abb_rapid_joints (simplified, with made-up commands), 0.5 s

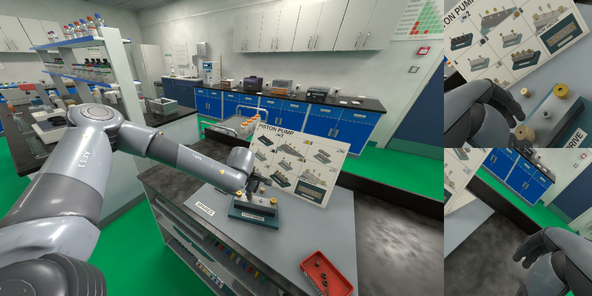R joints 36 126 -45 112 -76 41 -154, 489 -413 222, 0 1 -100, 97 -22 0, 56, tips 17 11 124, 27 83 125, 6 83 124, -16 83 121. L joints 98 67 -106 124 58 -53 85, 558 97 123, -9 0 -100, -99 12 9, 27, tips 17 -25 123, 25 -69 125, 6 -68 125, -13 -40 66. Torso joints 604. Base. Camera 133 38 582, 78 34 -52, 40 -92 0
T_ROB_R: MoveAbsJ [35.7,125.7,-44.6,111.9,-76.3,41.2,-154.0], v10, fine, tool0;
T_ROB_R: g_MoveTo 55.9;
T_ROB_R: Set_thumb [16.9,10.6,123.9];
T_ROB_R: Set_index [26.8,82.6,124.8];
T_ROB_R: Set_middle [5.6,83.3,124.3];
T_ROB_R: Set_ring [-15.9,83.5,121.3];
T_ROB_L: MoveAbsJ [97.8,67.2,-105.9,123.9,57.9,-53.0,84.6], v10, fine, tool0;
T_ROB_L: g_MoveTo 26.9;
T_ROB_L: Set_thumb [17.0,-25.1,123.3];
T_ROB_L: Set_index [25.5,-68.6,124.8];
T_ROB_L: Set_middle [5.6,-68.4,124.8];
T_ROB_L: Set_ring [-13.1,-40.1,66.3];
Set_torso [604.4];
Set_base [0.0,0.0,0.0];

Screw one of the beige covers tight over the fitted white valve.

T_ROB_R: g_MoveTo 55.7;
T_ROB_R: Set_thumb [17.0,10.6,123.9];
T_ROB_R: Set_index [27.0,82.5,124.8];
T_ROB_R: Set_middle [5.6,83.1,124.2];
T_ROB_R: Set_ring [-15.4,83.7,121.3];
T_ROB_L: MoveAbsJ [96.8,50.3,-98.6,112.6,75.6,-89.7,140.6], v150, fine, tool0;
T_ROB_L: g_MoveTo 19.2;
T_ROB_L: Set_thumb [17.0,-29.1,123.3];
T_ROB_L: Set_index [24.5,-63.6,124.8];
T_ROB_L: Set_middle [5.6,-63.4,124.8];
T_ROB_L: Set_ring [-13.3,-40.1,65.9];
